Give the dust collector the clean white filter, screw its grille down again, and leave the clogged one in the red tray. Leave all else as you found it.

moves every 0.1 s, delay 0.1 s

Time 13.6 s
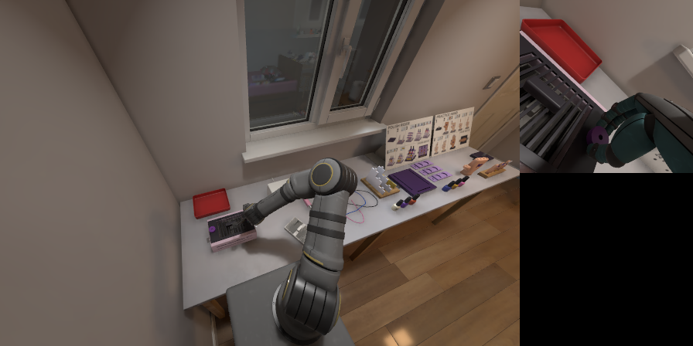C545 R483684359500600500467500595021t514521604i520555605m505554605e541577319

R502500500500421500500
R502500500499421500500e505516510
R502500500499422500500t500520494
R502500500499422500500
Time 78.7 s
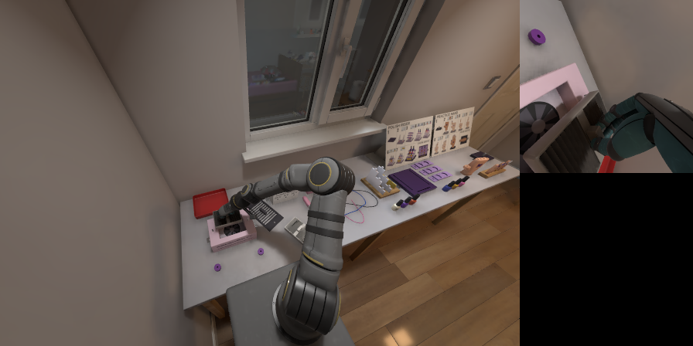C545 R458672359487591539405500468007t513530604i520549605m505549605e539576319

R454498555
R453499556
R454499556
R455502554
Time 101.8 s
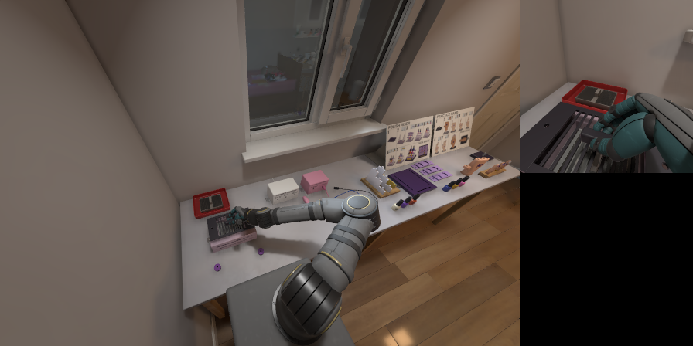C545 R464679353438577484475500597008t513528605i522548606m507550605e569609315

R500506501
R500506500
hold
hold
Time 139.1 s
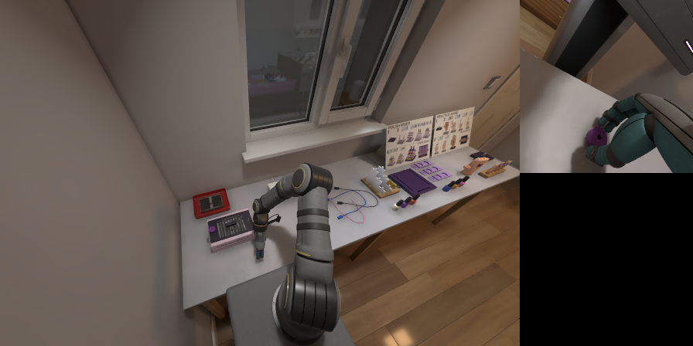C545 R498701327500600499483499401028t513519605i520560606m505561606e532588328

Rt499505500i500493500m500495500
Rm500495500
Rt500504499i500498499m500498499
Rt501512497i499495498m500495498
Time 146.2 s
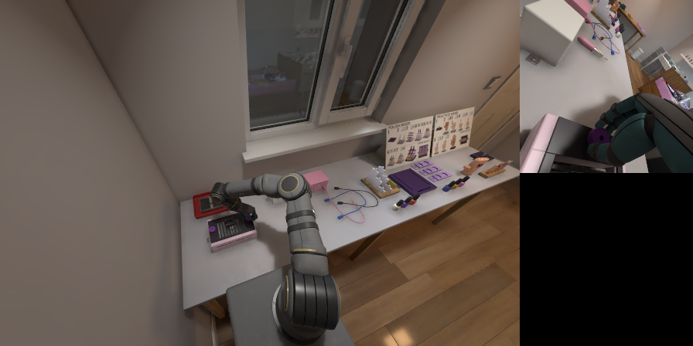C545 R484683359500600500597500477019t513522605i521553605m505555605e523604333

R499501500500579500500
R499501501500578500500
R499501501500579500500
R499501501500575500500t500516496i498494498m500494498e544506496
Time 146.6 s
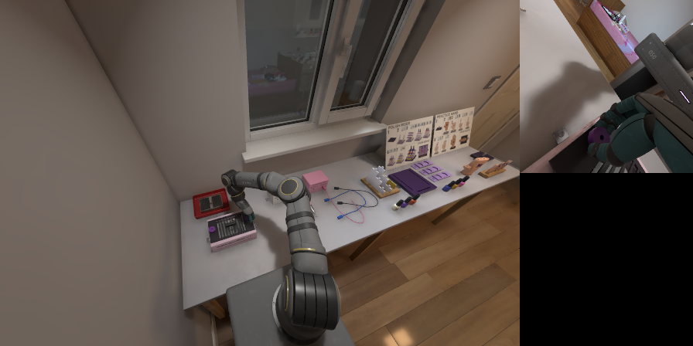C545 R484683358500600500548500412019t513522604i521553605m505556605e525609334

R499500501500559501500t500505499i499498499m500497499
R499500501500538501500t500499500i500500499m499500500
R499501501500520501500t500498500i500501500m500501500
Rt500498500i500501500m500501500
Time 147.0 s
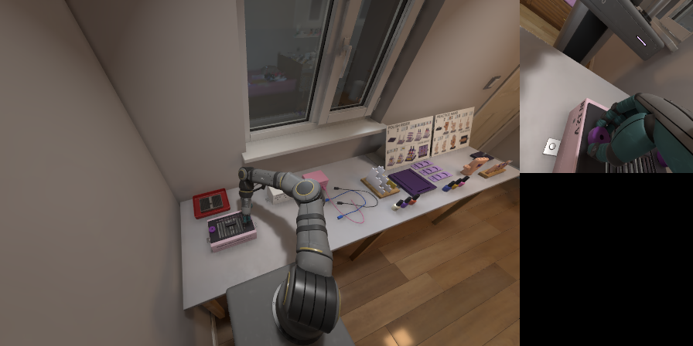C545 R484684359500600500482500402021t513522605i521555605m505557605e537610333

Rt500498500i500502500m500502500
Rt500495500i500507500m500505500
R500500501t500492500i499512500m500509500
Rm501506500
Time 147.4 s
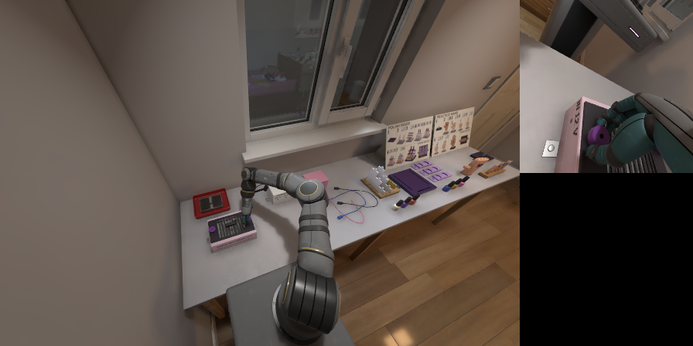C545 R484684359500600500475500403027t513519605i521558605m505560605e538610332

Rt500496500i499505500
R500499501500495500500i499500500
R500500500500476500500
R500500500500454500500i500499500
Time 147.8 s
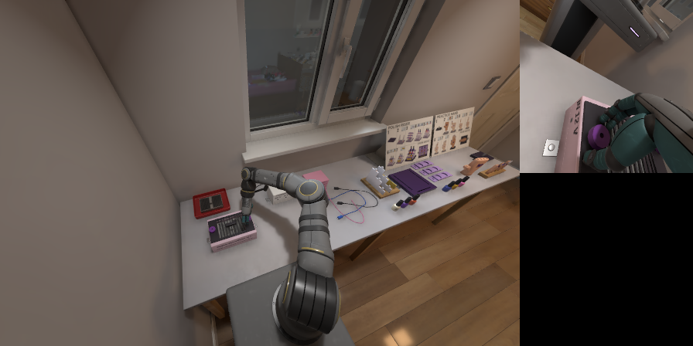C545 R484684359500600500476500403041t513513605i520567606m506566605e538610332

R500500500500437500500
R500499500500429499500
R500499500500427499500
R500499500500426499500e476489499
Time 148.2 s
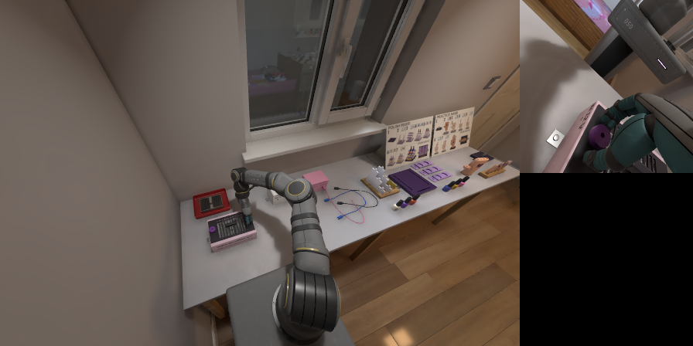C545 R484684359499600500529501404041t513512605i520566606m506566605e528610334

R500499500500425499500
R500499500500425499500
R500499500500425499500
R500499500500426499500e508474495
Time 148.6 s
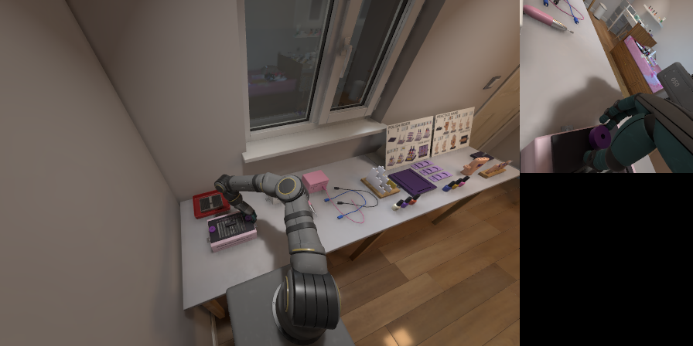C545 R484684359499600500588501453041t513512605i520566606m506566605e522606333

R501499500500426499500
R501499500500426499500
R501499499500426500500e527468489
R500499499500426500500
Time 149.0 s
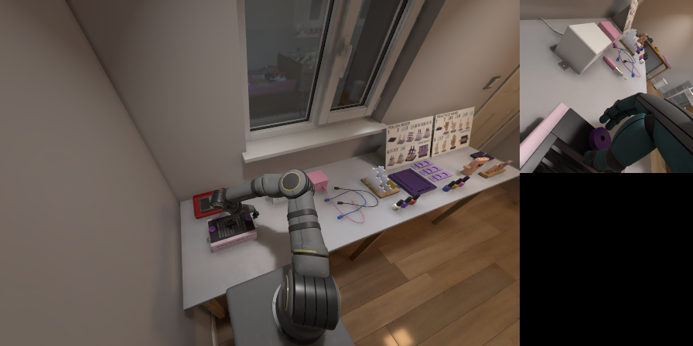C545 R484684359500600500595500530041t513512605i520566606m506566605e525597332

R500500499500426500500e537470484
R501500499500426500500
R501500498500426500500e543474477
R501499498500426500500
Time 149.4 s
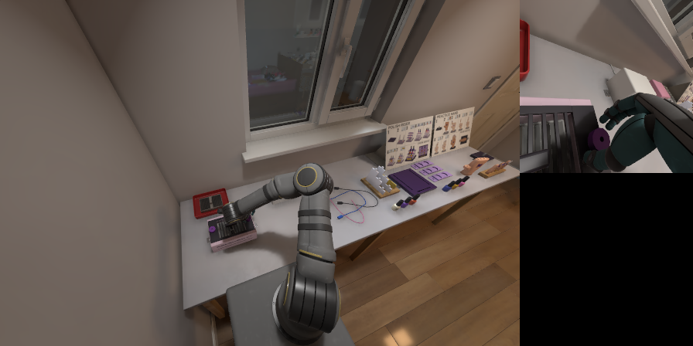C545 R484684359500600500546500589041t513512605i520566606m506566605e535588327

R501499498500426500500e540480474
R501499499500426500500
R501500500500426500500
R502500500500426500500
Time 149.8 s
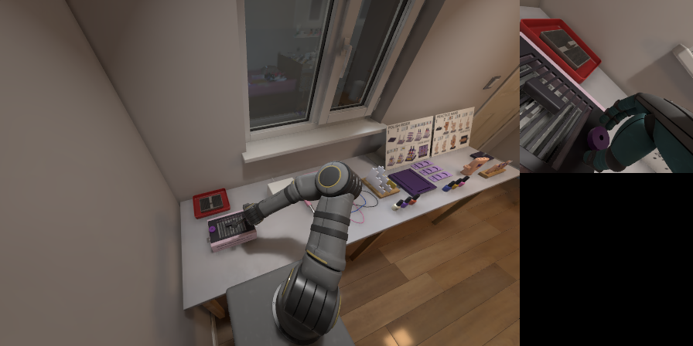C545 R483684359500600500469500595041t513512605i520566606m506566605e547581319

R502499501500426501500
R502498501499426501500
R502498502499426501500e479507514
R502499502499426500500
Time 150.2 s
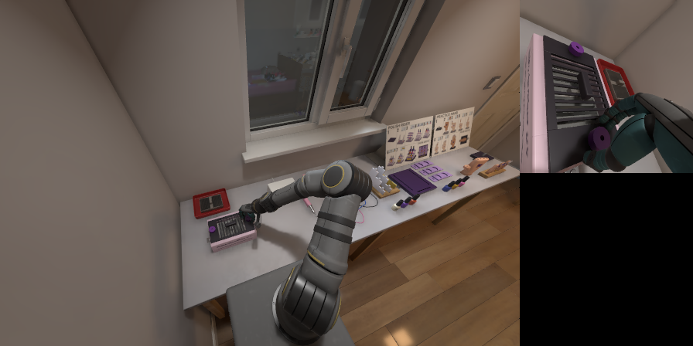C545 R483684359500600501411500545041t513512605i520566606m506566605e547577317

R502499502499426500500
R502499502499426499500
R502499502500426499500
R501500502500426499500t500503500i500496500m500496500
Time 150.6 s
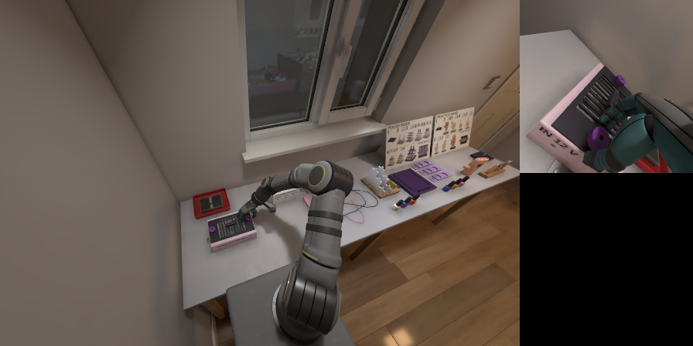C545 R483684358499600501405500468041t513512605i520566606m506566605e540583323

R500500502500426499500t500505500i500495500m500495500
R499500502499426499500i500494500m500495500
R499499502499426499500t500505500i500494500m500494500
R498499502499432499500t499504500i500494500m500494500
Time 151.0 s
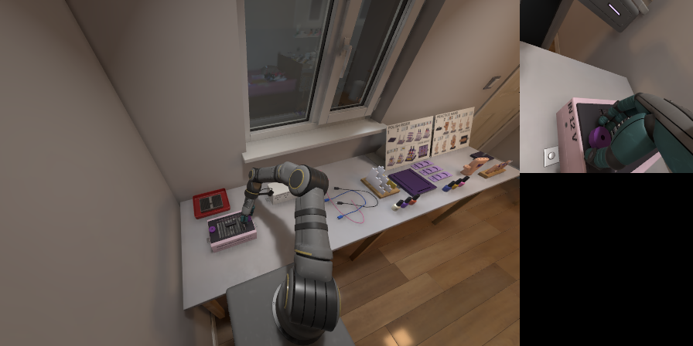C545 R484684358500600501457500410033t513516605i520562606m506561605e529592330

R498499502500451499500t499504500i500494500m500494500
R498499502500472500500t500504500i500494500m500494500
Rt500501500i500494500m500500499
Rt500504499i500497499m500497498
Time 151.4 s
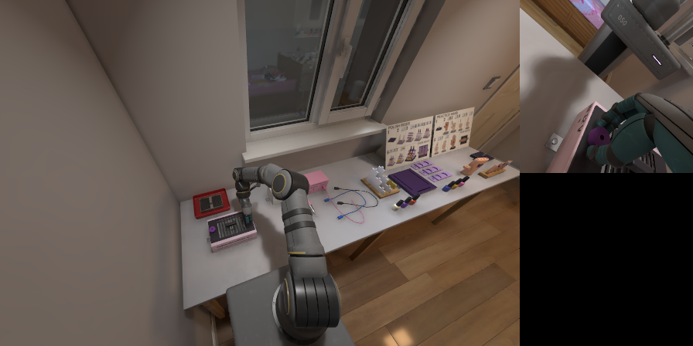C545 R484684359500600500515500401024t513520605i520556606m506556606e519597331

Rt500512497i499494498m499493497
Rt501518494i498491496m499489496
R499499501500506500500t501519494i498490496
R499499501500526500500i498489497m500489496
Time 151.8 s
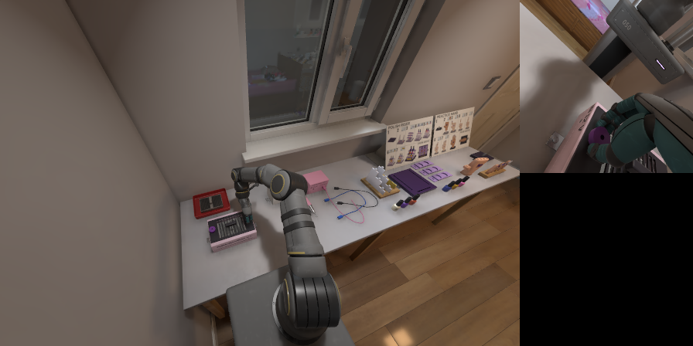C545 R484684359500600500519500402020t514522604i520554605m505556605e518597331

R499499500500548500500
R499499500501566500500
R499500501500575500500
R499499501500578501500
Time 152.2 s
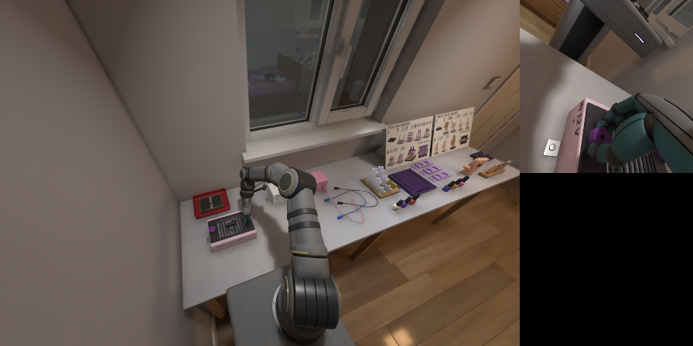C545 R484684359500600501473501404020t513522604i520554606m506556605e524595331

R499499502500580501500
R499499502500580501500
R499500502500580501500
R500500503500580501500
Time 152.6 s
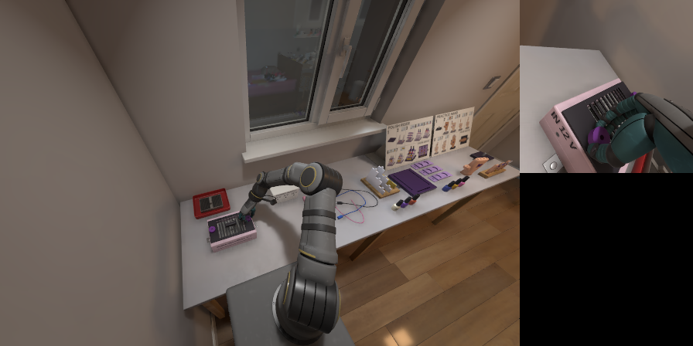C545 R483684358500600500411500455020t514522604i520554606m506555605e537586326

R500500503500580500500
R501500503500580500500
R502500502499580500500
R503500502500580500500t499520494i499493497m499492497e520507496
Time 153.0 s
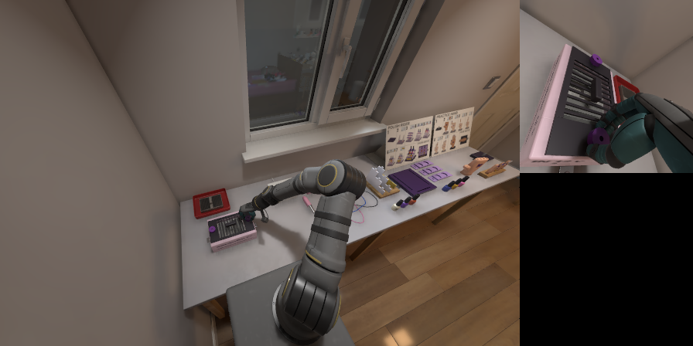C545 R483684359500600500407500536020t514520604i520552605m505554605e545578318

R503500502500580500500
R503500502500580500500e496521516
R503500501500580500500
R503500501500579500500e467524526
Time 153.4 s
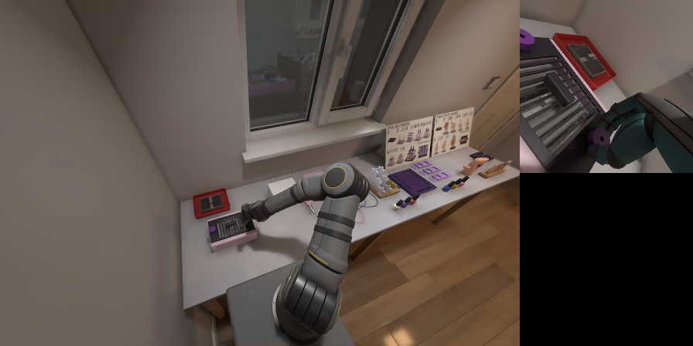C545 R483684359499600500464500593020t513520604i520552605m505554605e549580318

R503500501500579499500
R503500500500579499500e457531526
R502500500500579499500
R502500499500579499500
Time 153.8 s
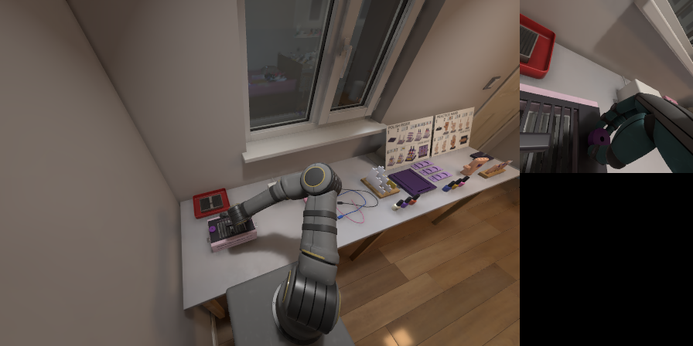C545 R484684360499600500546501589020t512520604i520552605m505554605e538587326

R501500499500579499500e464535515
R501500499500578499500
R500500498499578499500
R501500498499578499500
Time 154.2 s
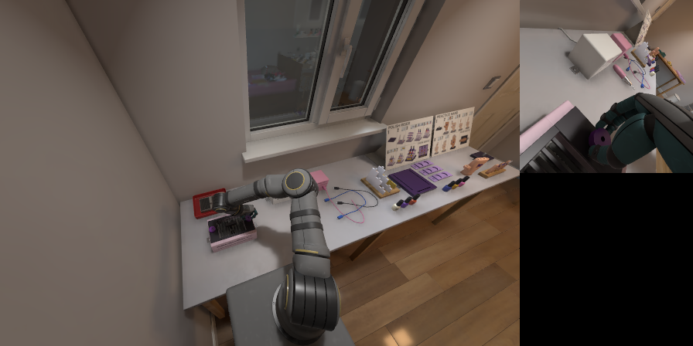C545 R484684359499600501597501526020t511521604i520552605m505555605e527598332

R500500498499578500500e485521504
R499500499500578500500
R499500499500578500500
R499500499500578500500
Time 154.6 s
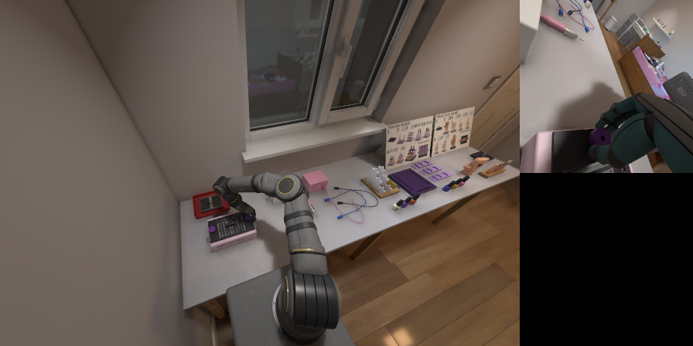C545 R484684359500600500584500446020t511522604i521553605m505555605e522605333

R499500500500578501500
R499500500500578501500t503518495i498491498m500489496e540511499
R498500501500574501500t502513497i498494498m500492497
R498499501499556501500t500504499i499498499m500498499
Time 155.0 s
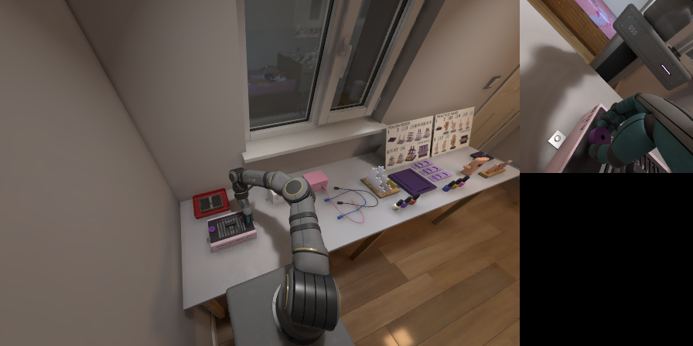C545 R484684359500600501517500401020t512522604i521553605m505556606e528609334

R499500501499536501500t499499500i500500499m500501500
R499500501500518500500t499498500i500501500
R499500501t499498500i500501500m500501500
Rt499497500i500502500m500502500
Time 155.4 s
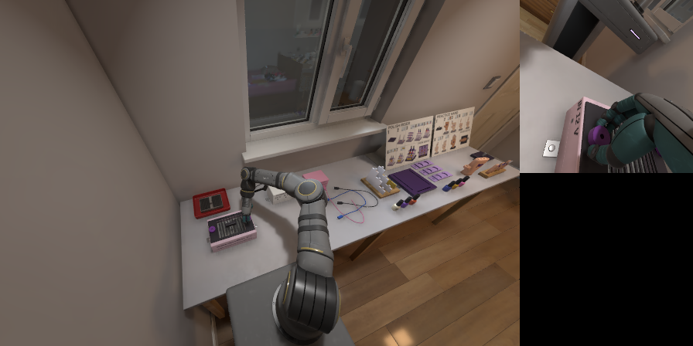C545 R484684359500600499476499403024t512520604i521556605m505558606e537610332

Rt500494500i500506500m499506500
Rt500493500i499510500m500508500
Rt501495500i499509500
Ri499505500
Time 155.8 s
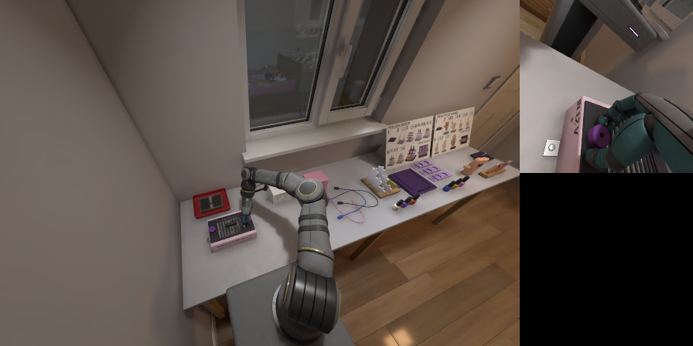C545 R484684359500600500475500403037t512515604i521563605m505564606e538610332

R500500500500496501500i500501500m500501499
R500500500500477500500
R500500500500455500500
R500499500500437500500
